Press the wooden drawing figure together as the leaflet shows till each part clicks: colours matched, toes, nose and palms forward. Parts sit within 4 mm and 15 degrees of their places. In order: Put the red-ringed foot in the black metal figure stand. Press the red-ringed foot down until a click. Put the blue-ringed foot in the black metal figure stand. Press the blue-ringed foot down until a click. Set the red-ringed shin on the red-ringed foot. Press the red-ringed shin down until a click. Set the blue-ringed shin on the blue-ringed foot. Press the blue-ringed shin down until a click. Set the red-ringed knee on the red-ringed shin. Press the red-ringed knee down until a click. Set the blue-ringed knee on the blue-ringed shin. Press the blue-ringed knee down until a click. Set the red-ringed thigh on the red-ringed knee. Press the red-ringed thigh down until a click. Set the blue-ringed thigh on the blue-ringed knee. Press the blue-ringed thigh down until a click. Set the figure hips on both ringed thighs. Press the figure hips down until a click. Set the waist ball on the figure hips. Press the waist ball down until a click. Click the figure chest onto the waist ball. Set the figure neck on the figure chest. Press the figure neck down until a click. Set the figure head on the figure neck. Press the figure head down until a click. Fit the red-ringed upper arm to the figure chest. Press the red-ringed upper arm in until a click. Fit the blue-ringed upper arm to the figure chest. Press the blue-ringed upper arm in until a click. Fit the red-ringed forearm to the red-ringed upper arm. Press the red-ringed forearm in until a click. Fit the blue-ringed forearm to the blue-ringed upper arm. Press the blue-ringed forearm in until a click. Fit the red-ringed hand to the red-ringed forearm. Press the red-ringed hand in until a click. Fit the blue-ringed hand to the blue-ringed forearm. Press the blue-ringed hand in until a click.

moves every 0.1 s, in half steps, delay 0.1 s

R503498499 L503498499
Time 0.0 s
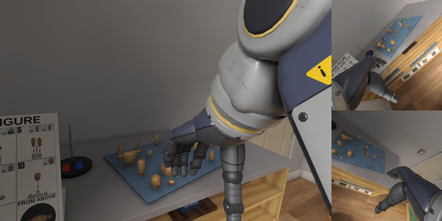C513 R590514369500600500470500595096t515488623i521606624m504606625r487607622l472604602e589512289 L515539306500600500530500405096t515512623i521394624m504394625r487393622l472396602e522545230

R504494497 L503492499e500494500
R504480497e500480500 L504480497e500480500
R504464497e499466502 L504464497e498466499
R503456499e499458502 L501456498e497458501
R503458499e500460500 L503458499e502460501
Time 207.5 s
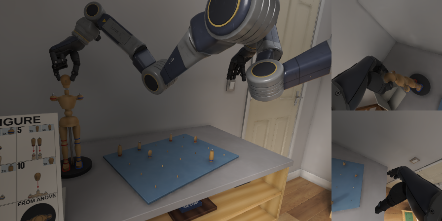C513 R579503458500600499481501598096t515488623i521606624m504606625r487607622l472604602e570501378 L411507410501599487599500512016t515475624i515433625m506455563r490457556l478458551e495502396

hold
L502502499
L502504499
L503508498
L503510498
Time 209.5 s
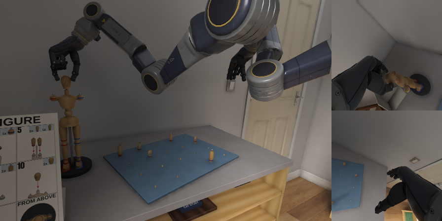C513 R579503458500600499481501598096t515488623i521606624m504606625r487607622l472604602e570501378 L410505410501599487599500512018t515477624i515430625m506457572r490459563l478461557e494500396

L503484498t500496500i500505500
L503488498t500496500i500505500m500500501
Li500505500
Lt500496500i501505500
Lt500496500i501505500
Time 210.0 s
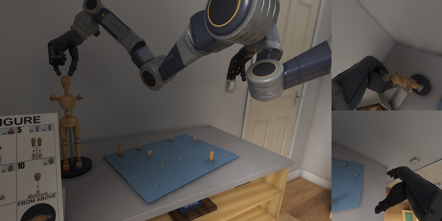C513 R579503458500600499481501598096t515488623i521606624m504606625r487607622l472604602e570501378 L410502410501599487599500512009t515471624i515437626m506456574r490460566l479461560e493499397

Lt500496500i501505500
Lt499496500i500505500
Lt499496500i500505500
Lt500496500i500505500
L503500498t500496500i500506500
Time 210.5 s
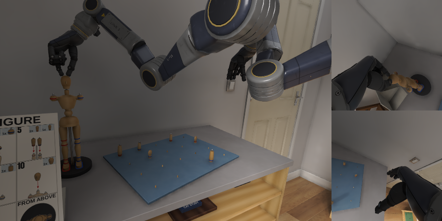C513 R579503458500600499481501598096t515488623i521606624m504606625r487607622l472604602e570501378 L410503410501599487599500512000t515465624i516445626m506456574r490460566l479461560e493499397

L503504498t500496500
L503506498t500495500
L503510498t501497499i501504499
L501516497t501493497i501507497m500500498r500500498l500499498
L501524497m500500497r500500497l501500497
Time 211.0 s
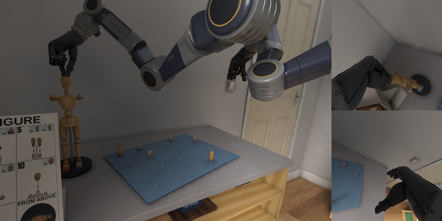C513 R580503458500600499481500598096t515488623i521606624m504606625r487607622l472604602e570501378 L411503410501599487599501512000t514462625i517449625m506456574r490460566l479461560e493500397

L501528497m500500497l501500497
L503526498m500500497r500500497l500500498
hold
Lm500500497r500499498l500499498
hold
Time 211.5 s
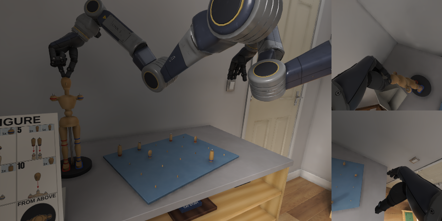C513 R580503458500600500481500598096t515488623i521606624m504606625r487607622l472604602e570501378 L410504409500599487599502512000t514463624i517449625m506456570r490460562l478461556e494501396

L501524497
L501512497
L502500499
L502494499m500500499r500499499
L505486497i501507498
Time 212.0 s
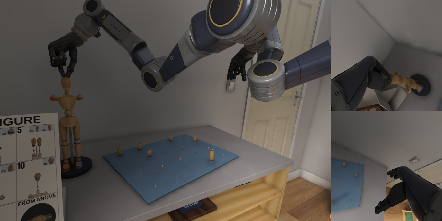C513 R579503458500600499481501598096t515488623i521606624m504606625r487607622l472604602e570501378 L410504410501599487599500512000t514462624i517450625m506456568r490459561l479460554e493500397

L508472497
L515464502t501493498i501507498
L531480511t501492498i501508497m500500499r500500499l500499499
L544504524500502500500t502492498r500500498
L553528531500504500500t501497499i500501499m500500501r500501500l501500500
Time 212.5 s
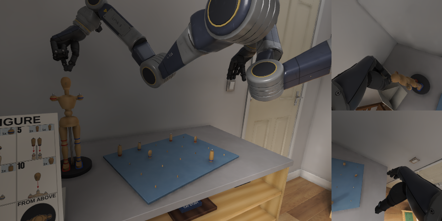C513 R579503458500600500481500598096t515488623i521606624m504606625r487607622l472604602e570501378 L414499412501599487599500511000t514462624i517451625m506456567r490458559l478459554e496499399

L555542531t501506500i499489501m500500505r500500503l501502503
L558554532500504500500t501513500i498479501m500500506r500500504l500501503
L562564534500506500500i498482501m500500506r500500504
L562574534499506498500i499490500m500500502l500500502e558550491
L561580532499506498500t500504500m500500502r500500502
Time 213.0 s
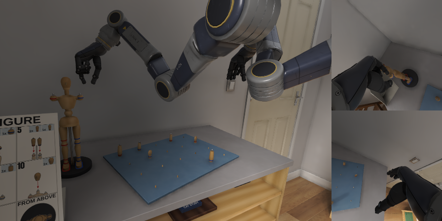C513 R579503458500600499481501598096t515488623i521606624m504606625r487607622l472604602e570501378 L428512421500599487600501508011t515472624i515434626m506456573r490459563l478460556e506510398

L558586532500506500500r500500502l500500502
L553588531500506500500
L548590527500506500500r500501501
L543592523502506499500r500501501l501500501
L537590517502506499500
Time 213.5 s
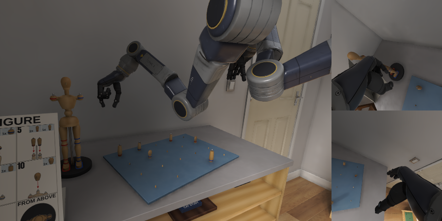C513 R579503458500600499481501598096t515488623i521606624m504606625r487607622l472604602e570501378 L443536430500599486600500502016t515475624i515432626m506456575r490459566l478460559e520524391

L530584514500506500500
L524576511500504500500
L517570508500504500500
L512562504
L508552502500502500500
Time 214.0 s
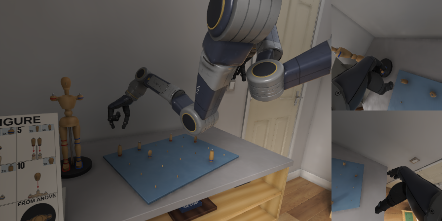C513 R579503458500600499481501598096t515488623i521606624m504606625r487607622l472604602e570501378 L450561434500599486600500497016t515476624i515432626m506456575r490460566l479461559e526532381

L506540501
L504532500
L503518498
hold
hold
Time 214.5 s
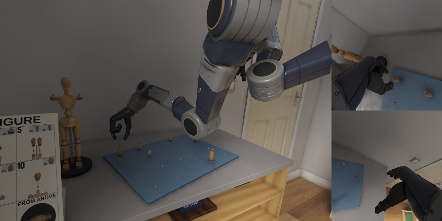C513 R579503458500600499481501598096t515488623i521606624m504606625r487607622l472604602e570501378 L451571435500599486600500496016t515476624i515432626m506456575r490460566l479461559e527533379

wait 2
L503520498
L502542496
L501548494
L502544496
L502532496
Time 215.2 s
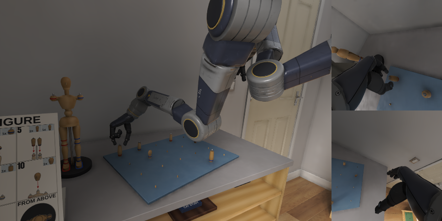C513 R579503458500600499481501598096t515488623i521606624m504606625r487607622l472604602e570501378 L451580434500599486600500496016t515476624i515432626m506456575r490460566l479461559e527534377

L501516497
L503506498
L503500498
hold
Lt500497500i500505500
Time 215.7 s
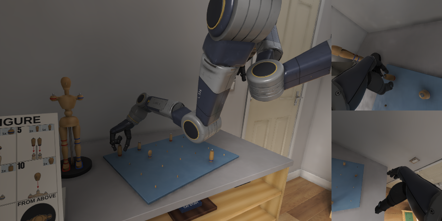C513 R579503458500600499481501598096t515488623i521606624m504606625r487607622l472604602e570501378 L451583434500599486600500496016t515476624i515432626m506456575r490460566l479461559e527535377

Lt500496500i500506500
Lt500496500i500506500
Lt500496501i501506500
Lt500497500i501506500
Lt500496500i501506500
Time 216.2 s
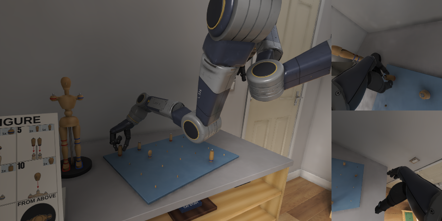C513 R579503458500600499481501598096t515488623i521606624m504606625r487607622l472604602e570501378 L451583434500599486600500496007t515471625i516440626m506456575r490460566l479461559e527535377

Lt500498499i500503499
Lt500493498i501507497m500500498r500500499l500500499
Lt501489497i502510496m500500497r500500497l500500497
Lt501487497i502511496m500500497
Lm500500497r500500497l501500497
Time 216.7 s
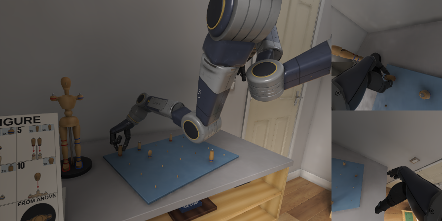C513 R579503458500600499481501598096t515488623i521606624m504606625r487607622l472604602e570501378 L451583434500599486600500496005t515469624i517441625m506456572r490460564l479460557e527535377

Li501511496m500500497r500500497l501499498
Lt501489497m500500497r500500497l501499498
Lm500500497r500500497l500500498
hold
Lm500500497r500499497l500500498
hold
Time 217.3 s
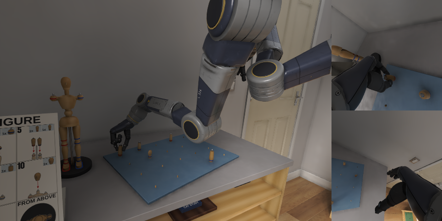C513 R579503458500600499481501598096t515488623i521606624m504606625r487607622l472604602e570501378 L451583434500599486600500496005t515469624i516441625m507456568r490460560l479460554e527535377

L502490499t501491497i502509497m500500497l500499498
L502476499t500493498i501507498r499499499
L502462496t501494498i501506498m500499499
L503452493t500495499i500505499l500500501
L501444487m500500502r500499501
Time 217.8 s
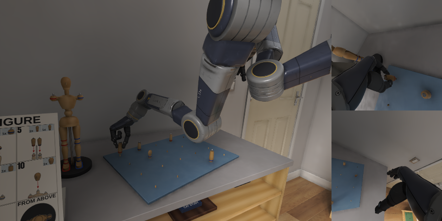C513 R579503458500600499481501598096t515488623i521606624m504606625r487607622l472604602e570501378 L451578434499599486600500496006t515470624i516441625m507455564r490458557l478459552e527535377

L502436480t500496499i500505499r500500502l500500502
L500430469m500501503r500500502l501501502
L496426460i501504498r500501502
L492420450500504500500m500500502l501501501
L489416441500508500500t501496499i501504499r500500501l500500501e497496502
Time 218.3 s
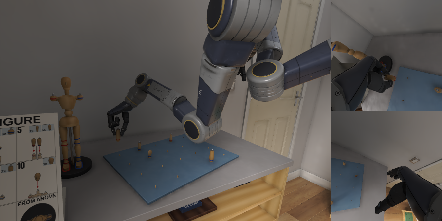C513 R579503458500600499481501598096t515488623i521606624m504606625r487607622l472604602e570501378 L450561427499599486600500496006t515470624i516441626m507456567r490459560l479460554e527535377

L483416435499512498500m500500501r500500501l500500501
L477416434501516497500i500504499
L471418436501518497500m500500501r500500501
L463418438501520497500
L455420441501520497500t500497499
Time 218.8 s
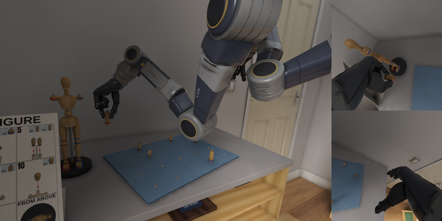C513 R579503458500600499481501598096t515488623i521606624m504606625r487607622l472604602e570501378 L444538410499599487599499483006t516470624i516441626m507456569r490459561l478460555e523533379

L448422448499522498500
L437424457499522498500
L429428467499522498500
L424436482499520498500
L426446495501518497500
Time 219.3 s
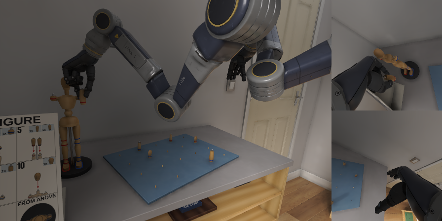C513 R579503458500600499481501598096t515488623i521606624m504606625r487607622l472604602e570501378 L427517398499599487593496463006t515470624i516441626m507456569r490459561l478460555e503520387

L429456504502516499500
L436468515500514500500
L445480521500512500500
L452490526500508500500
L464498525501506502500
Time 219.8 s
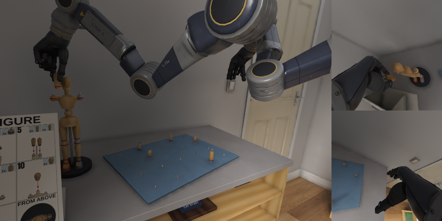C513 R579503458500600499481501598096t515488623i521606624m504606625r487607622l472604602e570501378 L408506400500599487586494449006t515470624i516441625m507456569r490459561l478460555e486504388

L476506522501504502500
L489510516
L498504508501502502500
hold
L503498498
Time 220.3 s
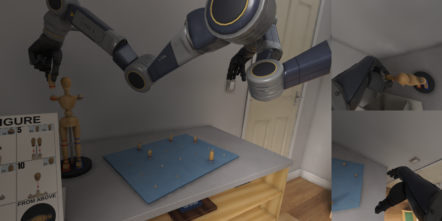C513 R579503458500600499481501598096t515488623i521606624m504606625r487607622l472604602e570501378 L401507405499599487584494446006t515470624i516441626m507456569r490459561l478460555e483500388

hold
Lt500493499i501507498
Lt500488497i502512496m500500498r500500498l500499499
Lm500500497r500500497l500499498
hold
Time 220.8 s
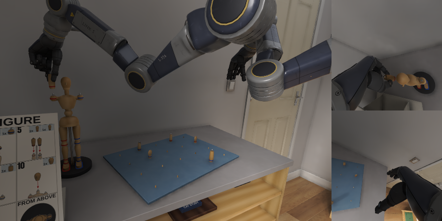C513 R579503458500600499481501598096t515488623i521606624m504606625r487607622l472604602e570501378 L401508405499599487584494446005t515469624i516441625m507456567r490459560l478459554e483500388

Lm500500497r500499497l500499498
Lt501489497m500500497l500499498
hold
L503502498501500502500m500499498r500499498
L506510498503500505500
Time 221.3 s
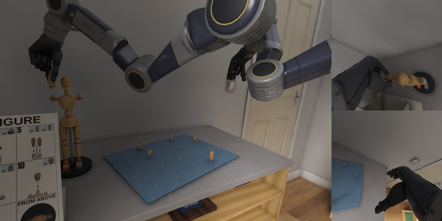C513 R579503458500600499481501598096t515488623i521606624m504606625r487607622l472604602e570501378 L401508405498599488584495446005t515469624i516441625m507456564r490458557l478458552e483500388

L506516498503500505500
L506516498502500503500
L503512498
L503510498
L503508498
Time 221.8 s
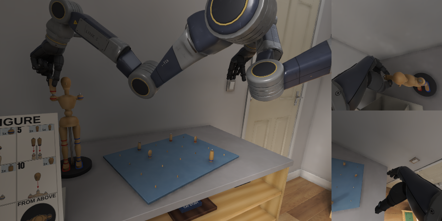C513 R579503458500600499481501598096t515488623i521606624m504606625r487607622l472604602e570501378 L401512405496599489584498446006t515469624i516441625m507455563r490457556l478458551e486505387

L503508498
L503506498
hold
hold
Lt501494499i501506498
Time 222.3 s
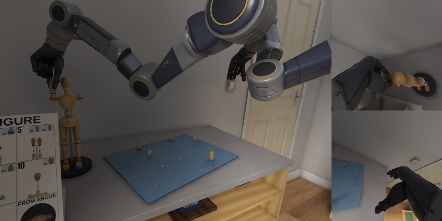C513 R579503458500600499481501598096t515488623i521606624m504606625r487607622l472604602e570501378 L401513405496599490584498446006t515469624i516441625m507455563r490457556l478458551e486505387

Lt501500500i500501500
Lt500502500i500499500
Lt500503500i500497500
Lt500504500i500496500
hold
Lt500501500i499496500m500501503r500501502l500501502
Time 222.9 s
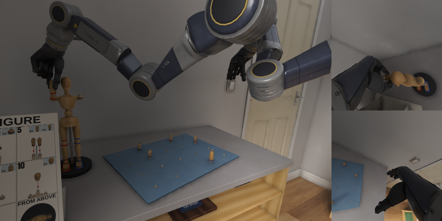C513 R579503458500600499481501598096t515488623i521606624m504606625r487607622l472604602e570501378 L401514405496599489584498446012t515473624i516437626m507455563r490457556l478458551e486506387

Lt500499500m500502504r500501504l500501503
Lm499501507r500503505l501502505
Lr500501506l500500503
L503482498501500502500t500499500i500501500l501502503
L505454497502500503500m500500502r500500504l501501503
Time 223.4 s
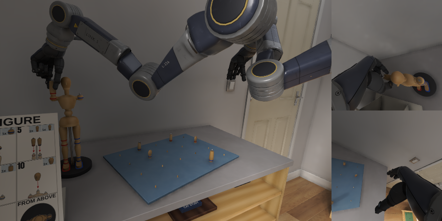C513 R579503458500600499481501598096t515488623i521606624m504606625r487607622l472604602e570501378 L401514405496599489584498446013t515473624i515434626m506457570r490460562l478460556e486505387

L506450494502500503500t500495500i500506500m500500504r500500503l501501503
L504474495m500500504
Lt500495500i501506500
Lt501500500i500503499
Lt501496499i501507498m500500499r500500499l500500499
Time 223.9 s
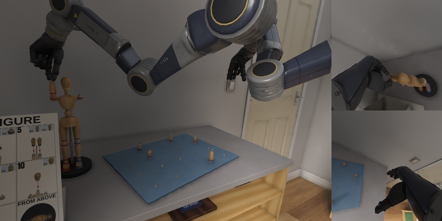C513 R579503458500600499481501598096t515488623i521606624m504606625r487607622l472604602e570501378 L402506405494599491584500446004t515467624i516440626m506457574r490460566l479461559e485502388

Lt500498500i500501500m500500501r500501500l500500501
Lt500497499i500502499m500500499l501500500
Lt500494498i501505498m500500498r500500498l500499498
L503502498t499497501i500503501m500499500r500499500l500499500
L503504498i500500502m500500501r500500501l500500501
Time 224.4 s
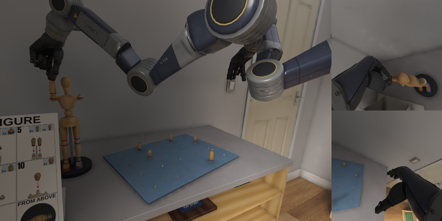C513 R579503458500600499481501598096t515488623i521606624m504606625r487607622l472604602e570501378 L401506405494599491584500446000t516462623i517446624m506456573r490460565l479460558e485502388

L503506498t500503501i500497501
L501508497t502497498i501503497m500500499r500500499l500500499
L500514496t501494497i501506497m500500497r500500497l500500497
L500520496t500496498i500503498
L501522494t501493498i501506498m500500497r500500497l501500497
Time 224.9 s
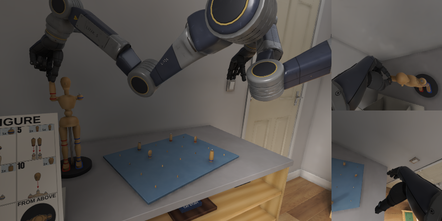C513 R579503458500600499481501598096t515488623i521606624m504606625r487607622l472604602e570501378 L401508405493599491584501446000t515463624i516445624m506456572r490460564l478461558e485504387

L502522496t501492498i501507498m500500497r500500497
Lt501491498i501508498m500500497r500500497l501499498
Lt501490497i501509497m500500497r500500497l500499498
hold
Lm500500497r500499497l500500498
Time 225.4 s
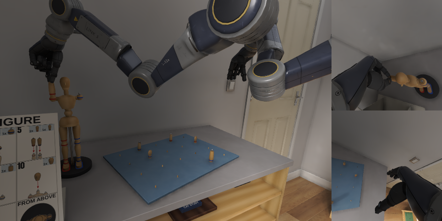C513 R580503458500600499481501598096t515488623i521606624m504606625r487607622l472604602e570501378 L401508405493599491584502446000t514462623i516445624m506456568r491460560l479460554e485504387

L503512498t501495499i501504499m500500499r500500499l500500499
L507500500t500501500i500500501m500500501r500500501l500500501
L507492500t500502500i500498500e504492510
L506486498t500502500i500497500
L508478502
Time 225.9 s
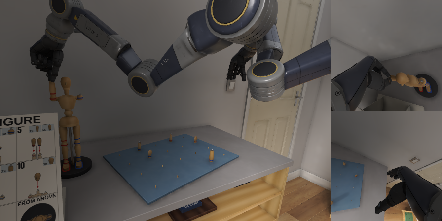C513 R579503458500600499481501598096t515488623i521606624m504606625r487607622l472604602e570501378 L401508405494599491584500446000t514463624i516446625m506456567r491460559l479460554e485503388

L515468509
L528468518500502500500t500501500i499498500m500500502r500500502l500500502
L539476525500504500500t500502501i499497501l501502503
L553488528500508500500t501510501i499489501m500500502l500501504
L565500528500514500500t501510501m500500502r500500502l500501503
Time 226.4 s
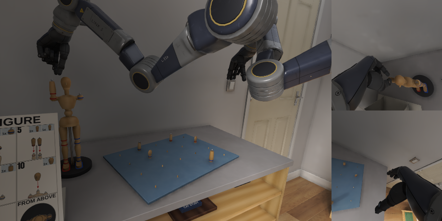C513 R579503458500600500481500598096t515488623i521606624m504606625r487607622l472604602e570501378 L407501409494599491583500445001t514465624i516442625m506456569r491460561l479460556e487500391

L576510530502518499500i499492500m500500502l500500502
L584518532502522499500m500500502r500500502
L590526533502526499500m500500502r499500502
L591532535501528497500
L594538535501530497500m500500502r500500502
